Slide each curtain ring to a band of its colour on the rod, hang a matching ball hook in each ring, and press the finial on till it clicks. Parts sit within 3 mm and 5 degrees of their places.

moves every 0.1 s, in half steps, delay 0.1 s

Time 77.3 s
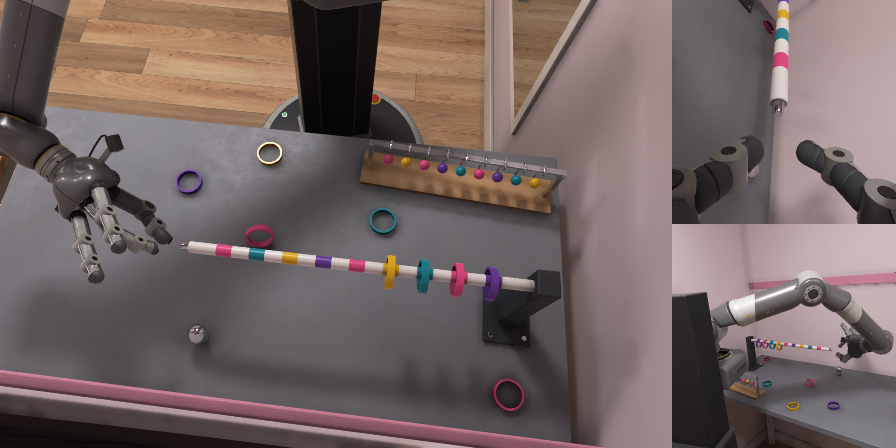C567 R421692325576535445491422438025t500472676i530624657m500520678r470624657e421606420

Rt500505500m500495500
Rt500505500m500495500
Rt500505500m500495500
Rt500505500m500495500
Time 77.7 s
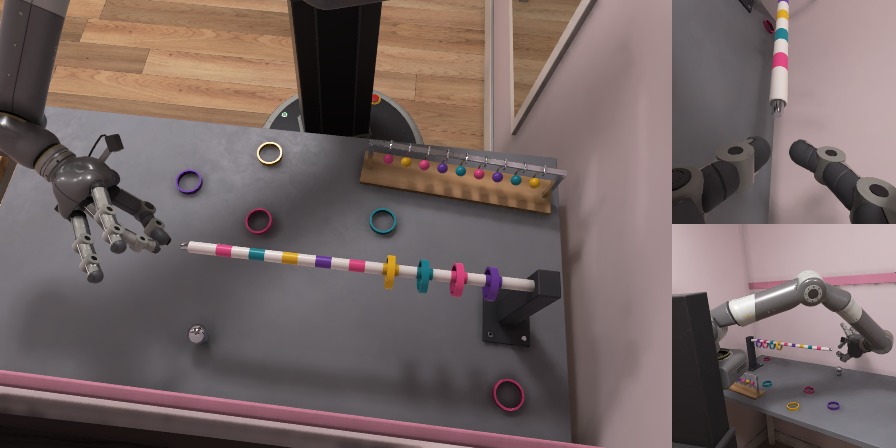C567 R421691325576535445491422438014t500477676i530624657m500514678r470625657e421605420

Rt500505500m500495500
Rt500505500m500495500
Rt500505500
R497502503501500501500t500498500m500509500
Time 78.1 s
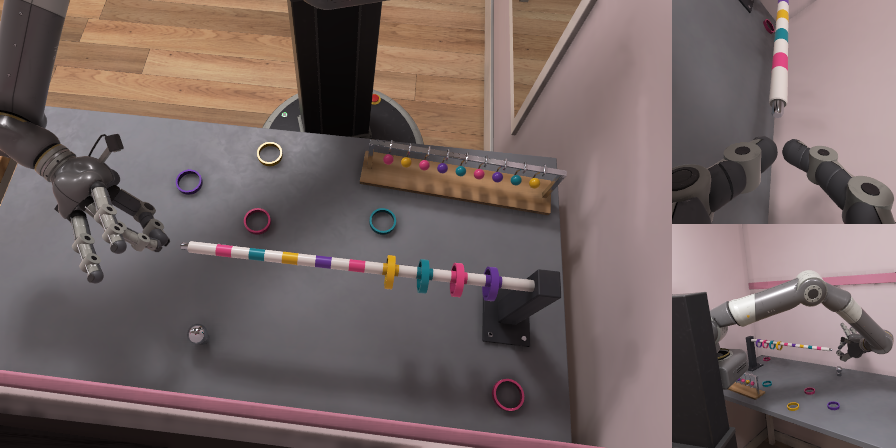C567 R421691325576535445491422438002t500483676i530624657m500508678r470625657e421605420

R488516513509500505500t500488500m500518500
R476530524517500511500t500479500m500525500
R463546534526500516500t500474500m500527500
R455556543531500520500t500479500m500521500
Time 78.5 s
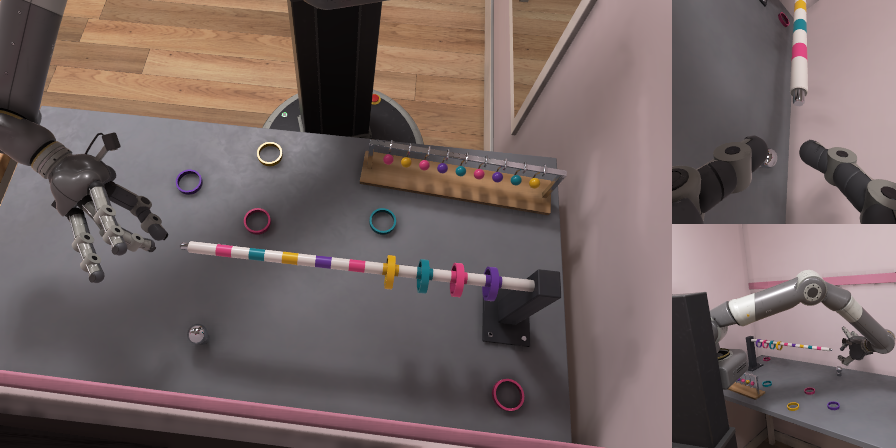C567 R417696329573545449496428431034t500471676i530624657m500528678r470625657e421605419

R453560546532500521500
R455556543532500521500
R465546536528500517500
R476532524519498512500
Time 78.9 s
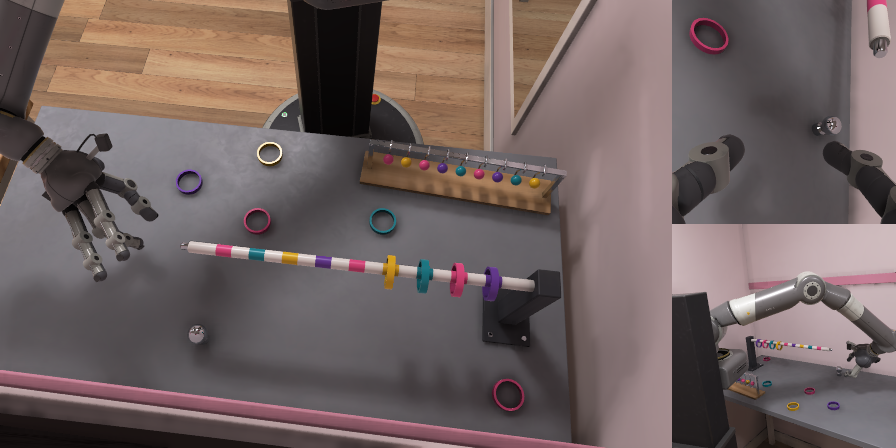C567 R407710339565566462505446416066t500454676i530624657m500544678r470625657e423605415

R488516513510498507500
R497502503503500503500
hold
hold
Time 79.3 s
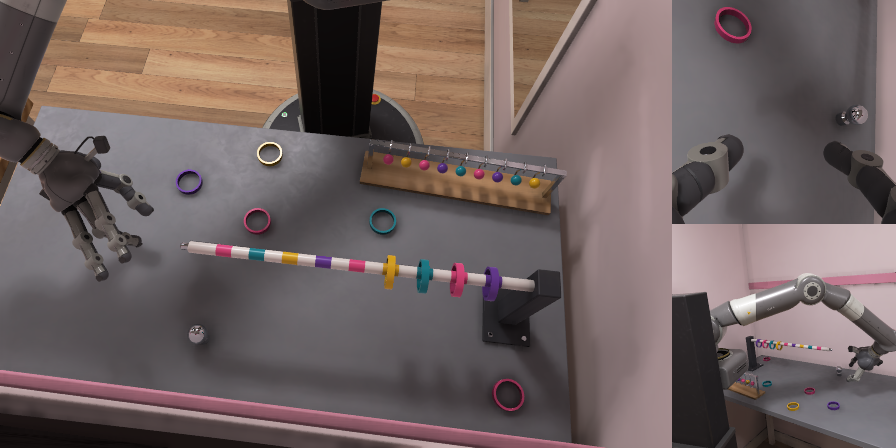C567 R404713341563570467507452412067t500454676i530624657m500544678r470625657e424606413

R505510513499494507500
R510522528499486516500
R516530542498478523500
R521534549496472529500
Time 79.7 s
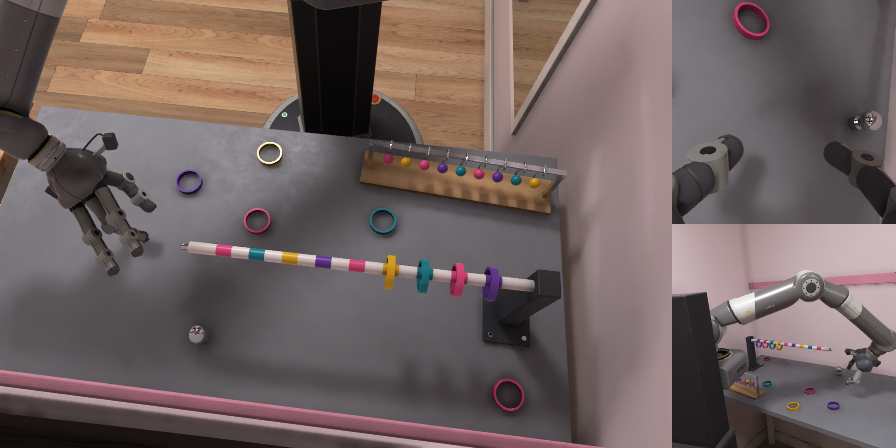C567 R406716345559575471517453414067t500454676i530624657m500544678r470625657e425604413

R525536553494470533500
R528534553493470534500
R535528551490468534500
R540522545486468533500
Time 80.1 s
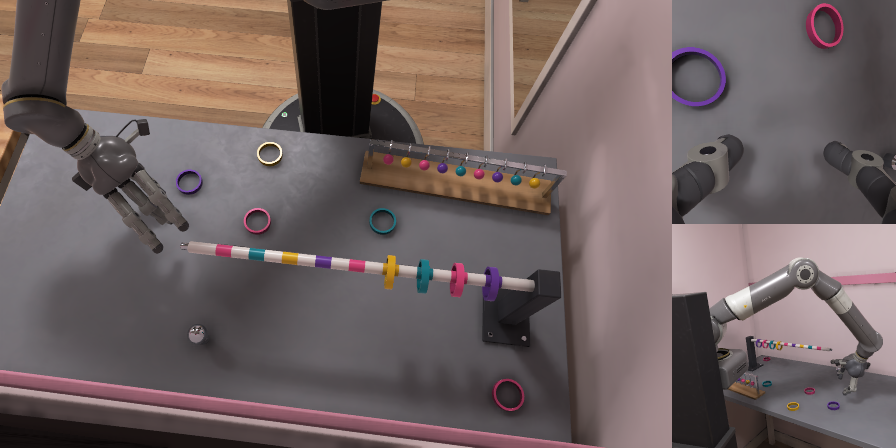C567 R411725357545587478548456424067t500454676i530624657m500544678r470625657e429592415

R543512533482468532500
R545504525480468531500
R541500521479468529500
R536500517479466529500
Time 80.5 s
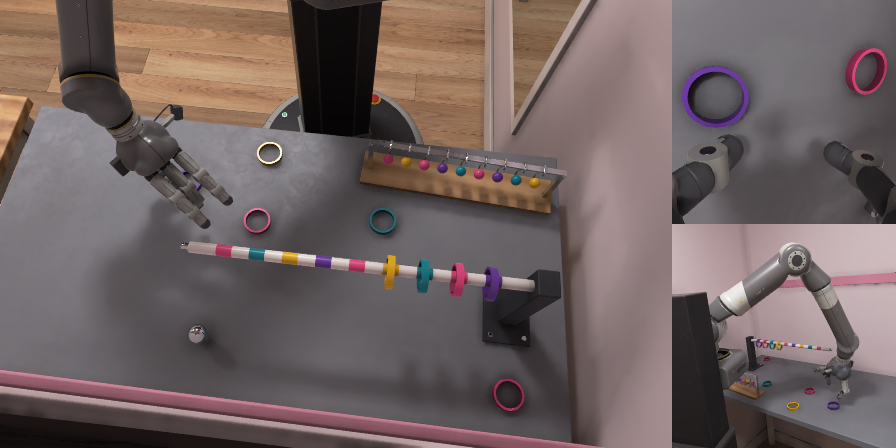C567 R421727364529592474575462446067t500454676i530624657m500544678r470625657e433581422

R533502514479466526500
R537506510478466524500
R544506502478466524500
R554506498476464524500
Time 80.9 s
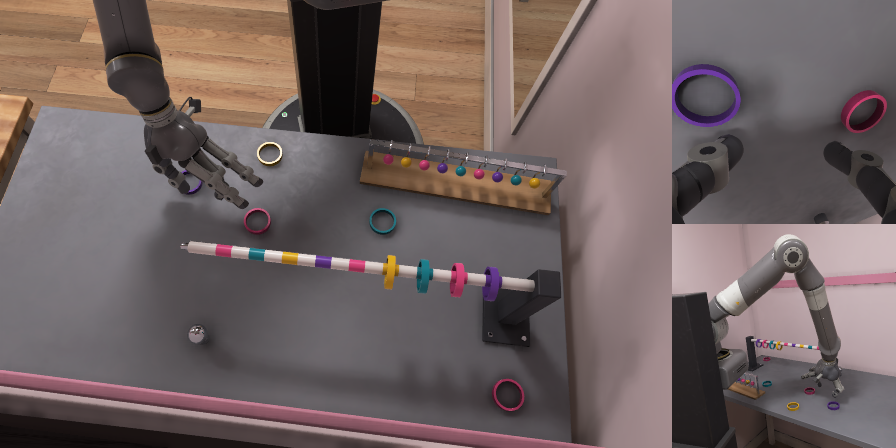C567 R429728366518592465592472474067t500454676i530624657m500544678r470625657e430577433

R563506493474464522500
R567506488475466521500e465536541
R570508485477468519500e474536517
R570508483477472517500e479534502
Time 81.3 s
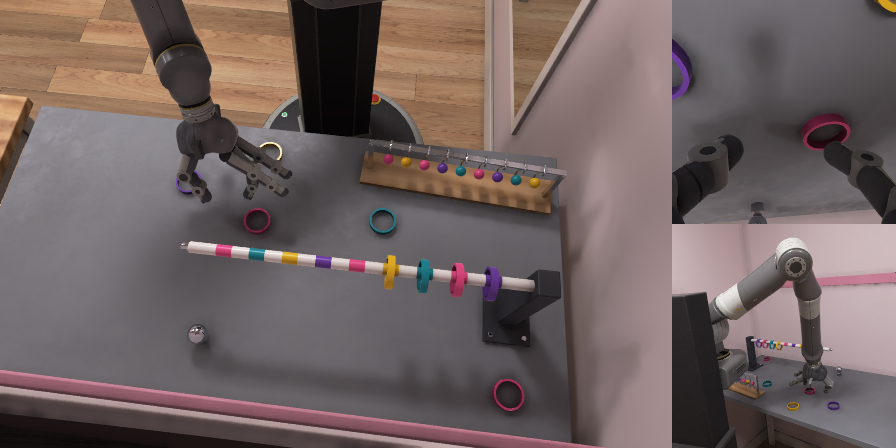C567 R443729364513587453599488504067t500454676i530624657m500544678r470625657e423582444

R556506486481478512500
R541504491486484509500
R521502495493490505500
R507502498
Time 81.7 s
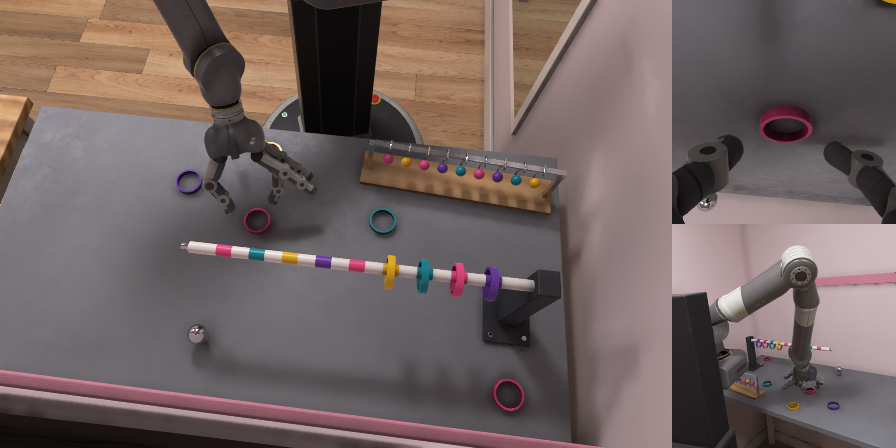C567 R454730361513582444598499521067t500454676i530624657m500544678r470625657e420588443

hold
hold
R504516490
R506532478
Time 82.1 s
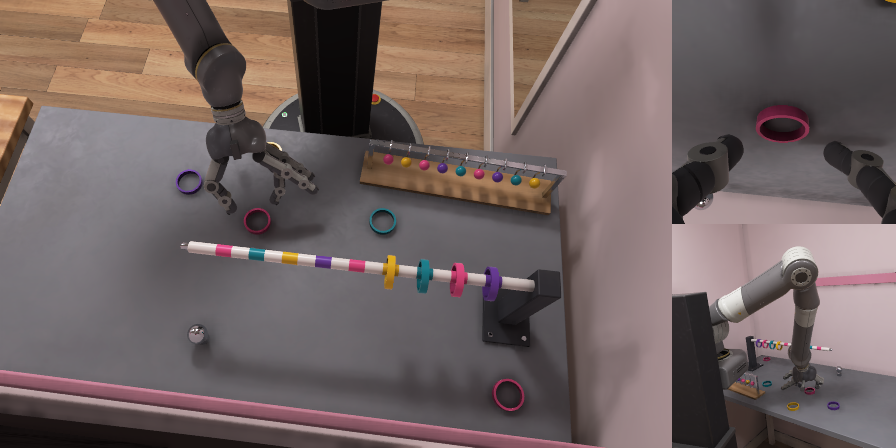C567 R454731361513582444598499521067t500454676i530624657m500544678r470625657e420589443

R507538474
R505532477
R504518487
R503506497
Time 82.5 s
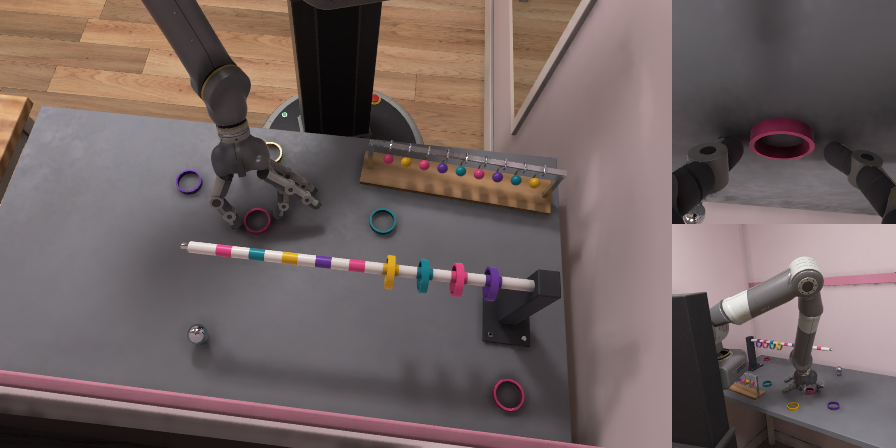C567 R456738355514582444598498522067t500454676i530624657m500544678r470625657e418596436

hold
hold
Rt500505500m500495500
hold
Rt500505500m500495500
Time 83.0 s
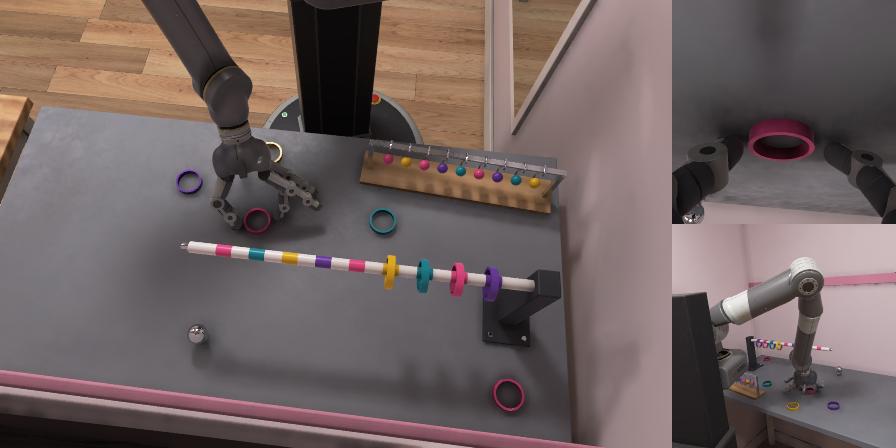C567 R456738355513582444598499521066t500454676i530624657m500543678r470625657e418596435

Rt500505500m500494500
Rt500505500m500494500
Rt500505500m500494500
Rt500505500m500494500
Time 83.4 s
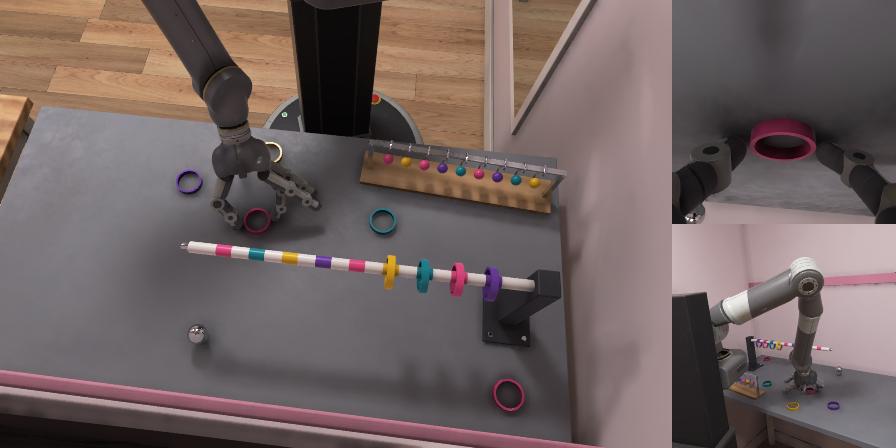C567 R455738355513582444598499521056t500457676i530624657m500536678r470625657e418596435

Rt500506500m500494500
Rt500502499m500497499
Rt500505499i500495504m500494498r500495504
R501488501503500497500i500493506r500493506
R500460500503502494500i500492506r500492506
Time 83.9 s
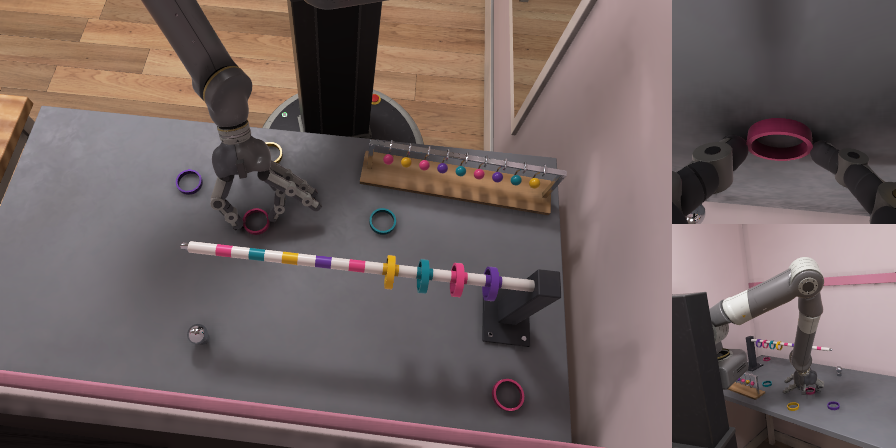C567 R456738356513582444598499521051t500458676i530622659m500532678r470622659e419595435

R494440495506508487500t500505499i500492506r500492506
R485436492516516477500i500492506r500492506
R478436485521520468500i500492505r500494505
R475438486522524464500i500493505m500493498r500493504
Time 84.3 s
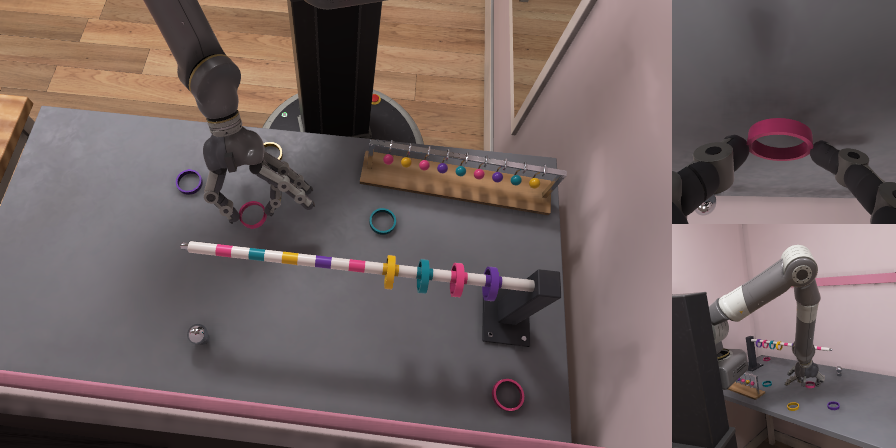C567 R454726354519584450598485512051t500459676i530612667m500533678r470613666e424583440

R473440489522524461500i500495503r500494504
R471442490522524461500
R467448492521524462500e507488504
R464454495521524462500
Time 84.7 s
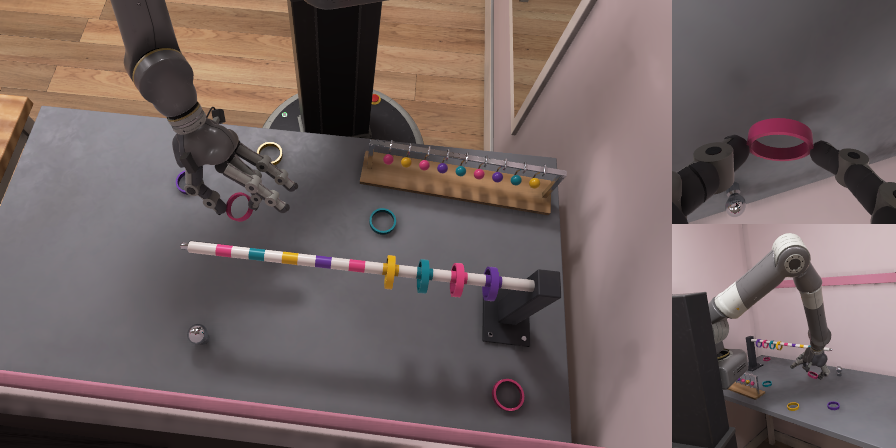C567 R449714352533584458591460492050t500459676i530606670m500532678r470607670e426578443

R460462496521522459500
R456470498519522458500
R453478495516522458500
R455480486516522458500
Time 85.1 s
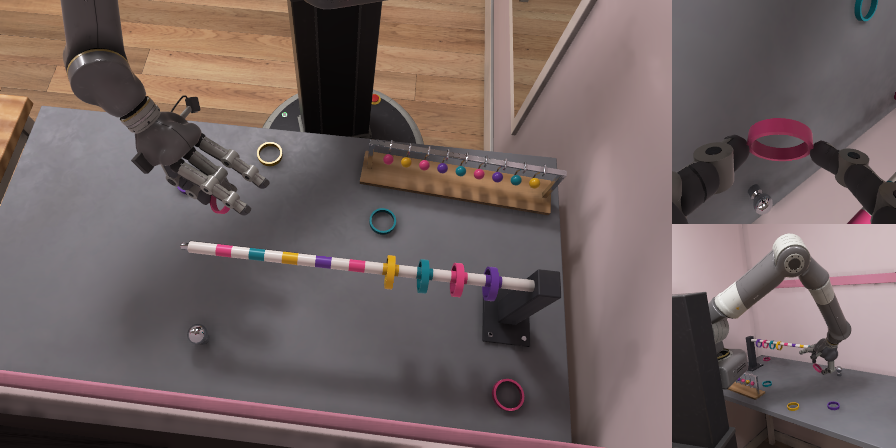C567 R439704351553576463569436466050t500459676i530606671m500532678r470606671e423582443

R456482474515524457500
R460482458512524457500
R461482448511524458500
R463482439511526458500
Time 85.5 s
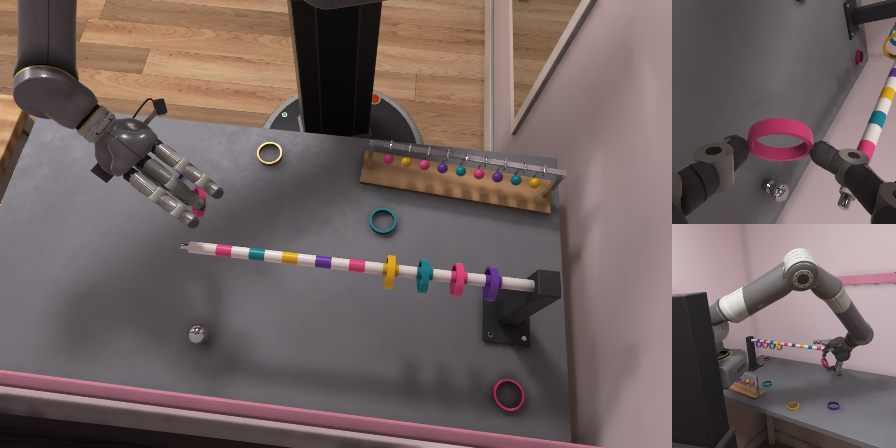C567 R431699346567562460541424450050t500459676i530606671m500532678r470606671e419592440

R467482435508526459500
R470484435505524462500
R476486443504520469500
R482488454502516477500
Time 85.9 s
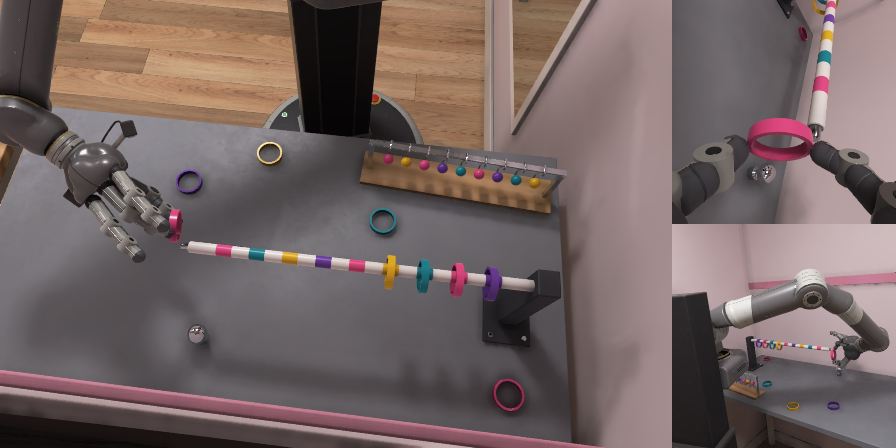C567 R423694332576543451506420440050t500459676i530606671m500532678r470606671e415607433

R492492471499512486500
R497498489500506494500
hold
hold
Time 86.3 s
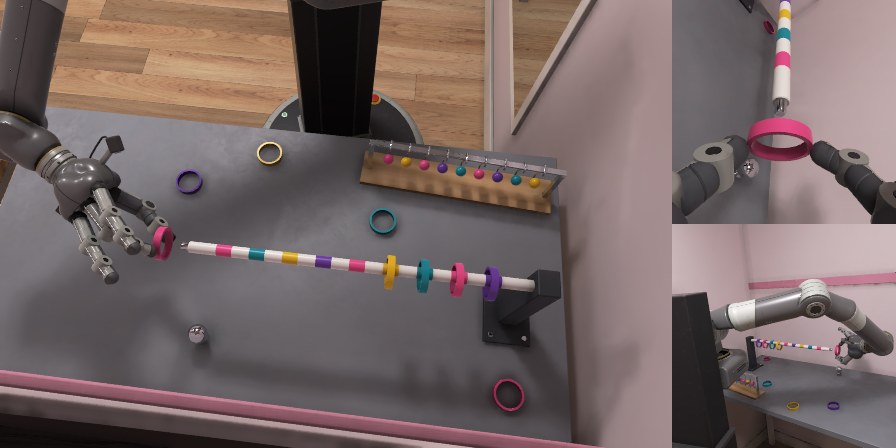C567 R421692325576535445492421439050t500459676i530606671m500532678r470606671e414613431

hold
R524500497496500502500
R554502495492498500500
R579502494489498501500
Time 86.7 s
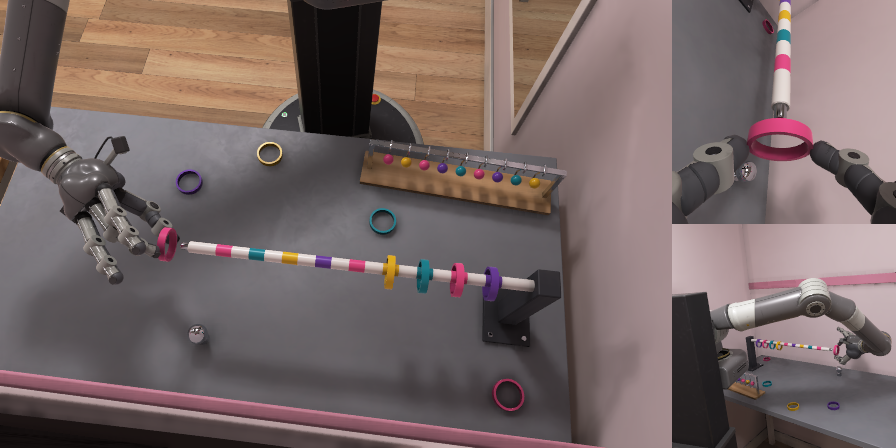C567 R425692324576534444492420441050t500459676i530606671m500532678r470606671e414613431

R593502490486500503500
R606500488483500504500
R613500489482500502500
R616500489482500502500
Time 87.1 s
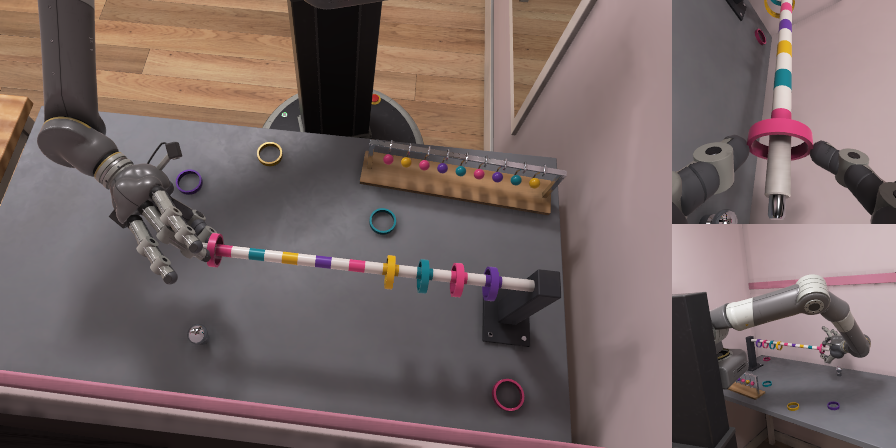C567 R449693321576527441494412452050t500459676i530606671m500532678r470606671e413610436

R613500489482500502500
R616502489482500502500
R616502489482500502500
R614500488482500502500e493550496
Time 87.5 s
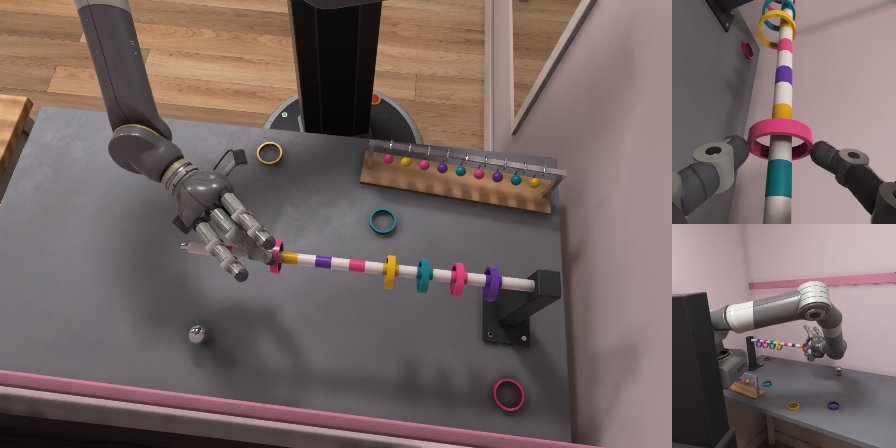C567 R472693319575521438496407463050t500459676i530606671m500532678r470606671e412614438

R611502488483500501500
R602506492489500501500
R583512495492500500500
R557516497
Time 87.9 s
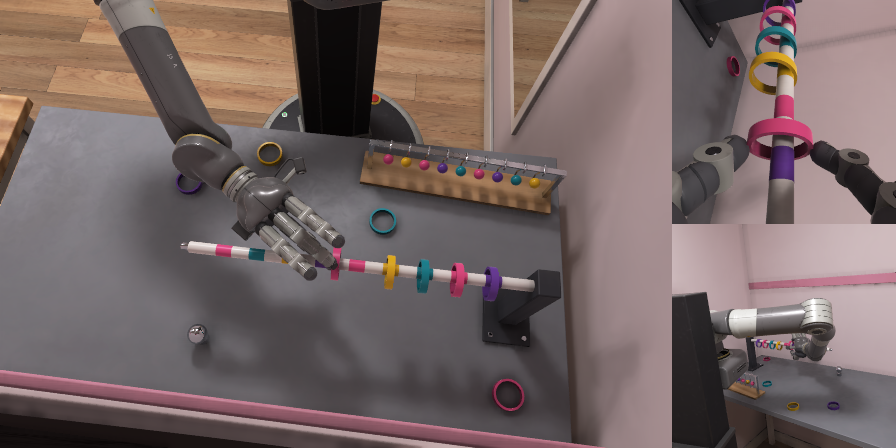C567 R497694316575515436497403474050t500459676i530606671m500532678r470606671e410631436

R534518501
R514512502
hold
hold
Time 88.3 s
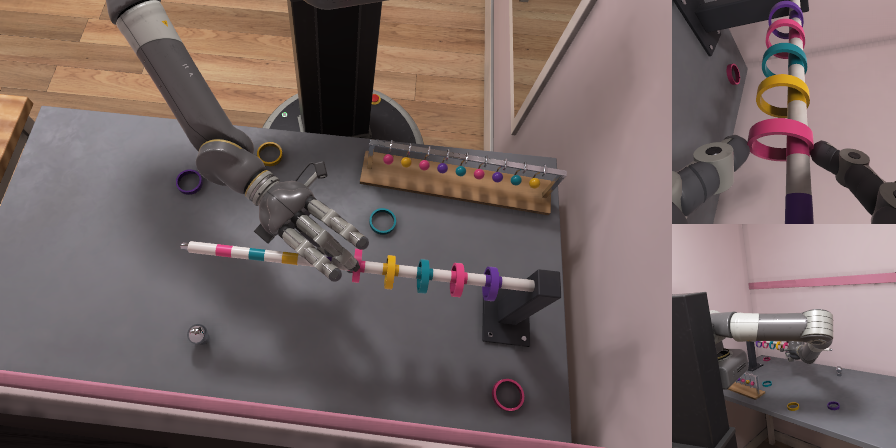C567 R502697316575514436497403475051t500459676i530606671m500533678r470606671e410635435

Rt500502500m500497500
Rt500499500m500499500
Rt500498500m500501500
Rt500497500m500502500
Rt500496500m500504500
Rt500494500i500505497m500510500r500505497
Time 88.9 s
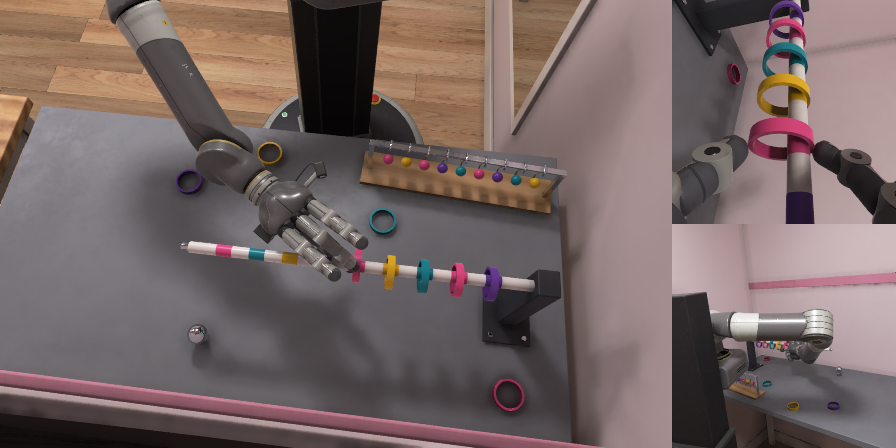C567 R502697316575514436497403475054t500458676i530606671m500535678r470606671e410635435

Rt500497500i500512492r500512492
Ri500514490m500506500r500514490
Ri500512491r500512491
Ri500508494r500508494
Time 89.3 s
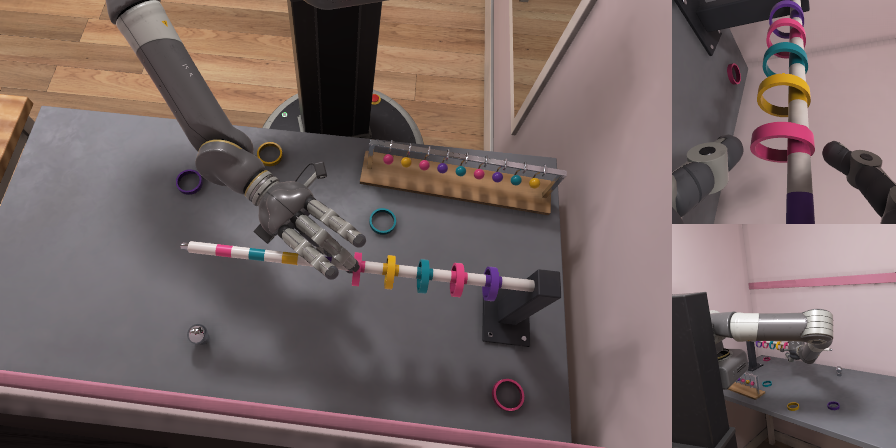C567 R502697316575514436497403475067t500454676i530616664m500544678r470616664e410635435

R498500514i500505496
R493500537r500502498
R477500558502498507500
R459502568508496518500r500502498
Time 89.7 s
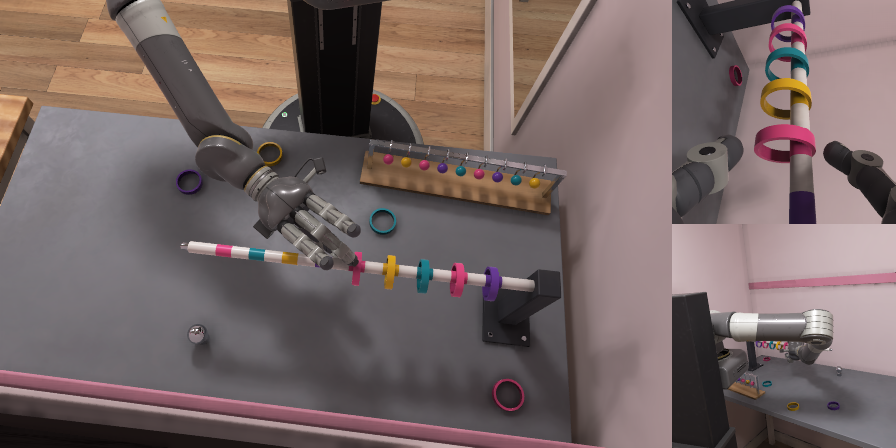C567 R500697322575515436498403474067t500454676i530624658m500544678r470622659e409632442

R447506570513496528500r500503497
R438508568514496535500e512378538
R432508565515494540500r500504496e524372530
R426508563515496543500
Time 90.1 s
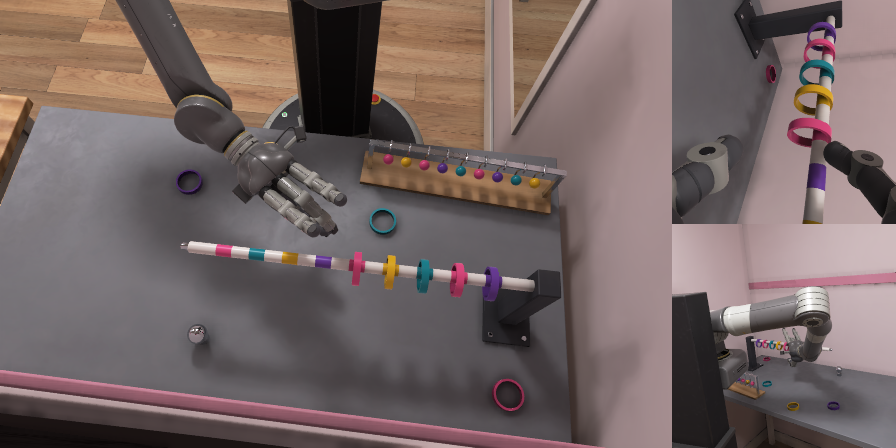C567 R490699336572534439516407467067t500454676i530624657m500544678r470622660e409614449

R421510560516500545500
R418510558515504546500
R417510552512506546500
R419510548511508548500
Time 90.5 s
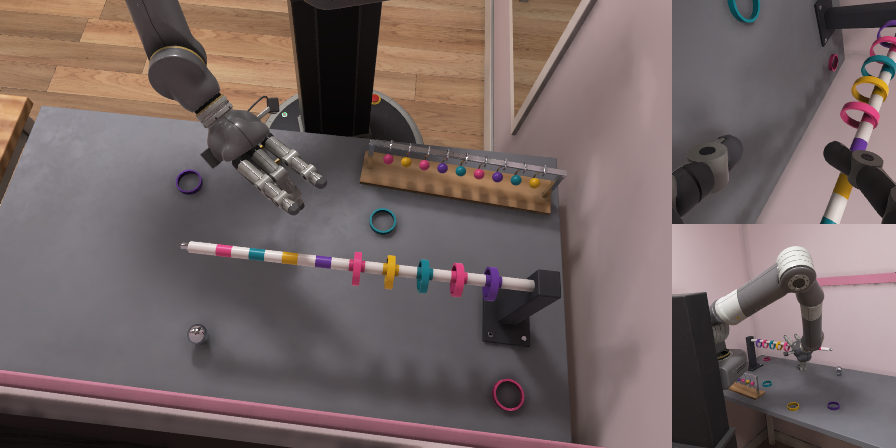C567 R470702351552564444548424457067t500454676i530624657m500544678r470622659e421582455

R420510543512508549500
R424510542514508550500
R427514542514506548500
R427528547511504548500
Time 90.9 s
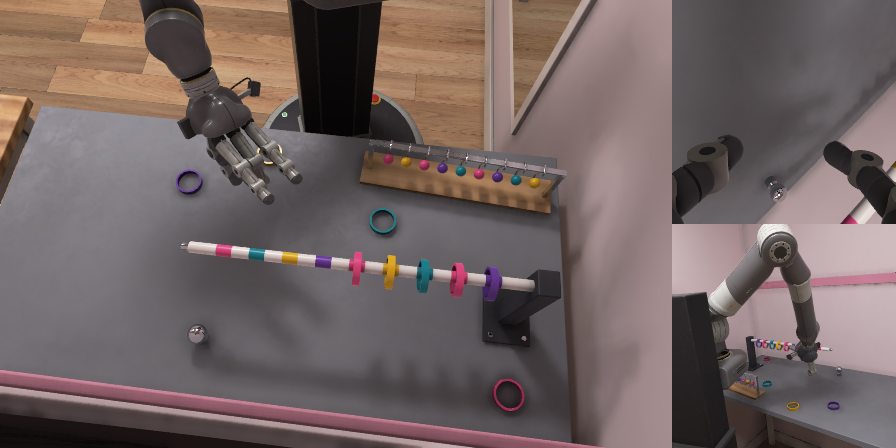C567 R452705361522583448568449448067t500454676i530624657m500544678r470622659e434566454

R426546552508502548500
R425558553505500545500
R429566551502500542500
R434570551499500540500
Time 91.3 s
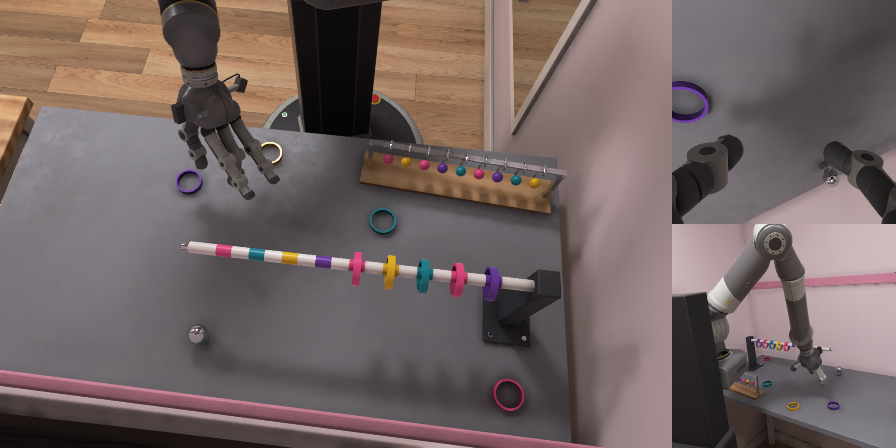C567 R435716372493588452580477445067t500454676i530624657m500544678r470622659e430570453

R440566548499500537500
R451556539498500528500e457560496
R464542527500500521500e474542487
R482522514499500513500e488522486
